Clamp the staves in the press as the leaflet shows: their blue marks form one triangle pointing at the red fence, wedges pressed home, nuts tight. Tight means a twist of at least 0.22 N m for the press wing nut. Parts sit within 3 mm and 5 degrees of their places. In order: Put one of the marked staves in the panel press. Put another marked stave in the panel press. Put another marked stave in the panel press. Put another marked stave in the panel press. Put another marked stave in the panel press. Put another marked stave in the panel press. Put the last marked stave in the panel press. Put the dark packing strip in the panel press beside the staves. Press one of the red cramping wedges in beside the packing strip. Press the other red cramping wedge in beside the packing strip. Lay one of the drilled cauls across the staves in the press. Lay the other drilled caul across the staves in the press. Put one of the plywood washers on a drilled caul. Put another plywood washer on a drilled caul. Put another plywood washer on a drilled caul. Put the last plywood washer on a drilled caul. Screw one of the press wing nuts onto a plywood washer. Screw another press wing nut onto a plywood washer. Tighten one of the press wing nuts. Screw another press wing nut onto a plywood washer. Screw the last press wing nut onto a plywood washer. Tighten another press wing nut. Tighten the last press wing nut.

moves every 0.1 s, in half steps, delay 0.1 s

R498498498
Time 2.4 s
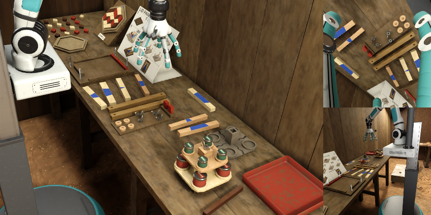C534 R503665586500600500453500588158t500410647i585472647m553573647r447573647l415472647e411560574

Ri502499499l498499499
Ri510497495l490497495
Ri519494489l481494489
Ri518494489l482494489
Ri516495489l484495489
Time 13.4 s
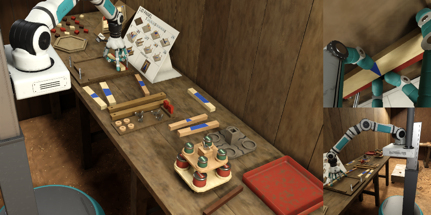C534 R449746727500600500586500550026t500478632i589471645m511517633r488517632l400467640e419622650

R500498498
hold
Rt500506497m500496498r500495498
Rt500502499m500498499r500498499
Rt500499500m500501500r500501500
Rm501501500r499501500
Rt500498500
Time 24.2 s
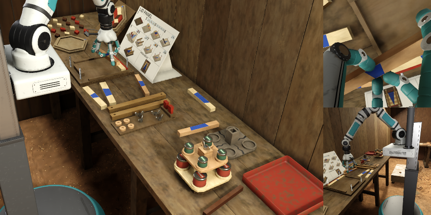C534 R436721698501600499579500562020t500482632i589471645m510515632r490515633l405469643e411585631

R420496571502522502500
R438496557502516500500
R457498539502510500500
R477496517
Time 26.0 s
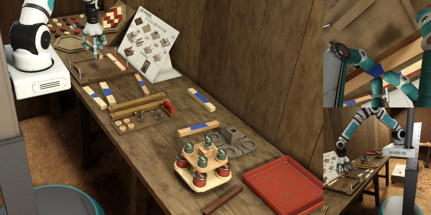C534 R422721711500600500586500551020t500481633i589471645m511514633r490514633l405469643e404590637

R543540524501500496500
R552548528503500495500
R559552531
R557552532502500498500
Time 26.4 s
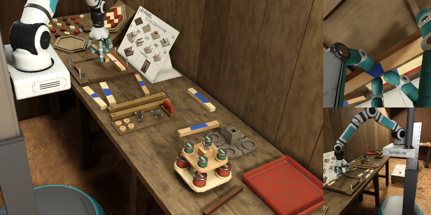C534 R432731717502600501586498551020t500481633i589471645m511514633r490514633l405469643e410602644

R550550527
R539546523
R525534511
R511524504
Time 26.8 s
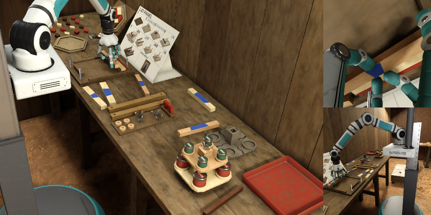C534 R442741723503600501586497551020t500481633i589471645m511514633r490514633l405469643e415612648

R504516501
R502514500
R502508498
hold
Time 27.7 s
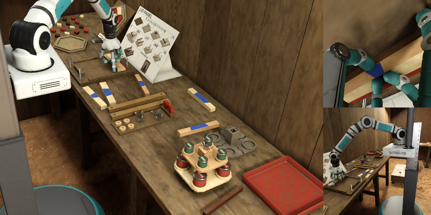C534 R444746724503600501586497551020t500481633i589471645m511514633r490514633l405469643e416617650

Rt500499500m501501500r499501500
Rt500499500
Rt500499500i502499499m502502500r498502500
Rt500497500i504499498m502503500r497503500l497499498
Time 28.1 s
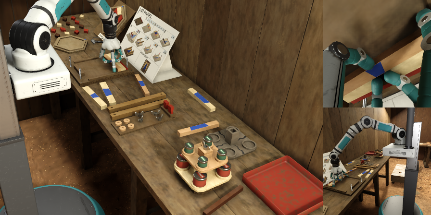C534 R444746724503600501586497551023t500479633i589471645m512515633r489515633l405469643e416617650

Ri513496493m502503500r498503500l491497493
Ri516495490l488496491
Ri515495490l488496490
Ri512496491l491497492
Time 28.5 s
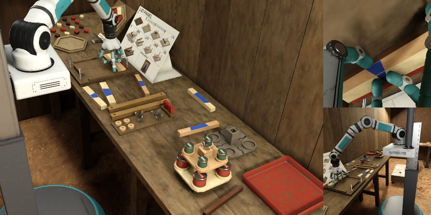C534 R444746724503600501586497551029t500477633i602467638m514518633r487518633l396466636e416617650

Rl494498495
Ri505498496l496499497
Rl498499498
hold
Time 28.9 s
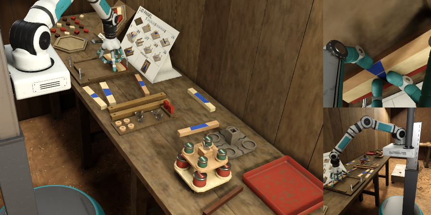C534 R444746724503600501586497551030t500477633i612464630m514518633r487518633l387464630e416617650

hold
hold
R498496498l498499498
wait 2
R500498498l496499496
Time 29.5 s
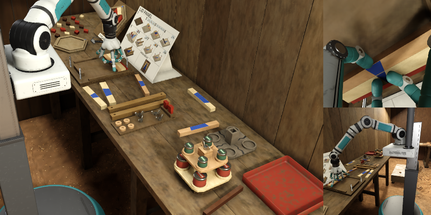C534 R443746724503600501586497551030t500477633i613463629m514518633r487518633l391464632e416617650

hold
R500494498t500499500m501502500r499502500
R498476492t500495500m503504500r497504500
R495456487502496500500t500493499m504506500r496506500
R488444472500474500500
R483444456500448500500
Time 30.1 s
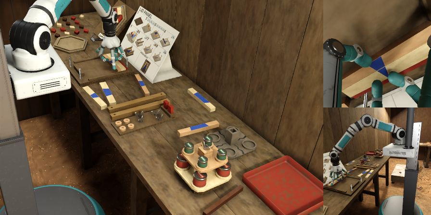C534 R443742723503600502585496552038t500472633i613463629m516521633r484521633l391464632e415612648

R480452449500428500500
R479464445498418500500
R479474447498414500500
R480478449498412500500
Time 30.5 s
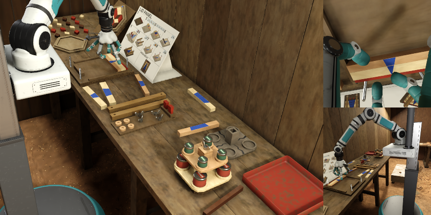C534 R439732713502600503551496586044t500470632i613463629m518524633r483524633l391464632e413599641

R480482449498410500500
R480486449498410500500
R482488451498410500500
R482490451498408500500
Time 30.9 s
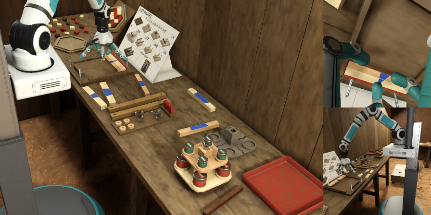C534 R434728701500600502479498598044t500469632i613463629m518524633r483524633l391464632e411589634

R480490451498408498500
R480492451500408498500
R480492451500408500500
R480494451498410500500
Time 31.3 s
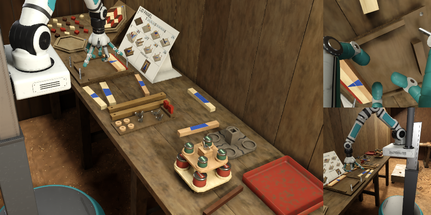C534 R430727691499600502422499562044t500469632i613463629m518524633r483524633l391464632e409583630

R480494449498410498500
R479494447500410498500
R477496443500412498500
R476498441500414500500
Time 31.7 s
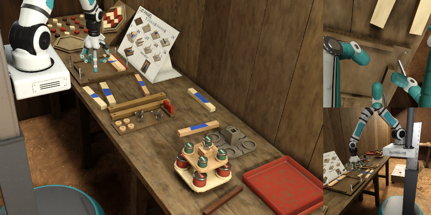C534 R427726682500600500400499508044t500469632i613463629m518524633r483524633l391464632e408579626

R476504440500420500500
R478510439500430500500
R481520453500454498500
R488524468500478498500
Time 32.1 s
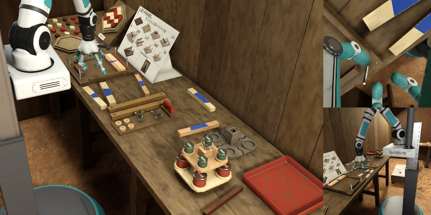C534 R422727669500600500413500451044t500469632i613463629m518524633r483524633l391464632e406575622

R493516483500492500500
hold
hold
R500498498
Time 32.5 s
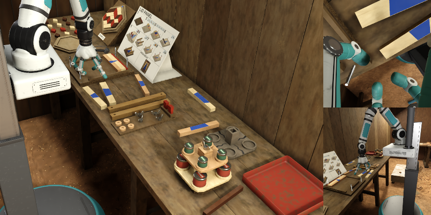C534 R420731665500600500418500442044t500469632i613463629m518524633r483524633l391464632e406576623

B500499500
B501490500
B502475500
B504461500
B505453500
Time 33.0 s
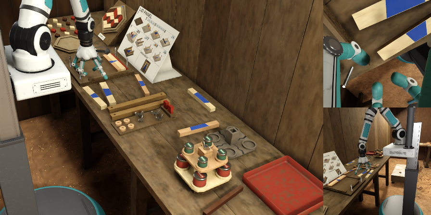C534 R422731662501600500418500443044t500469632i613463629m518524633r483524633l391464632e408576619

B505454500
B503464500
B501481500
hold
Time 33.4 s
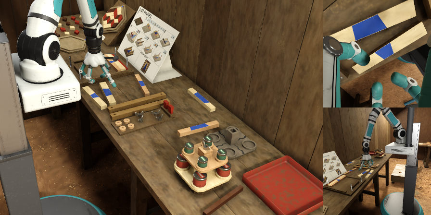C534 R434730644500600501418500443044t500469632i613463629m518524633r483524633l391464632e419576602

hold
hold
hold
hold
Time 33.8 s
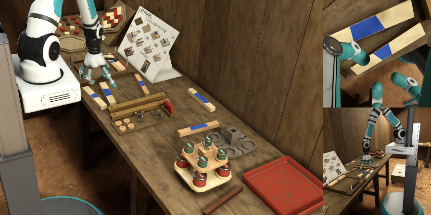C534 R433731646500600500418500443044t500469632i613463629m518524633r483524633l391464632e419576603

hold
hold
hold
R501514496
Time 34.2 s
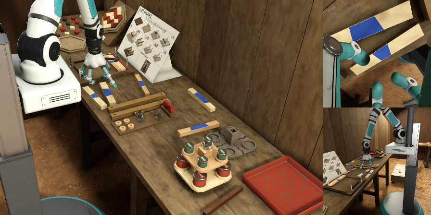C534 R434731645500600500418500443044t500469632i613463629m518524633r483524633l391464632e419576602

R503528493
R503536493
R501532496
R499518496
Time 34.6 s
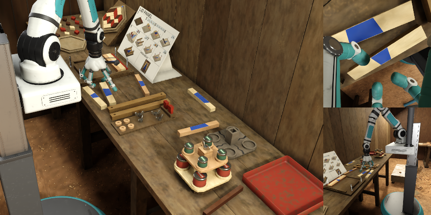C534 R434736644500600500418500443044t500469632i613463629m518524633r483524633l391464632e421579606

R500504498
hold
hold
R490516490
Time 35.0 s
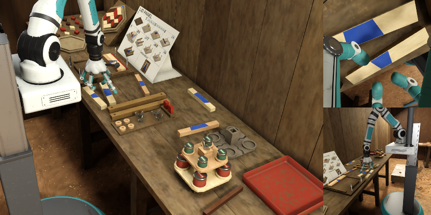C534 R434738644500600500418500443044t500469632i613463629m518524633r483524633l391464632e421581608

R482534483
R480546483
R483550485
R488544490
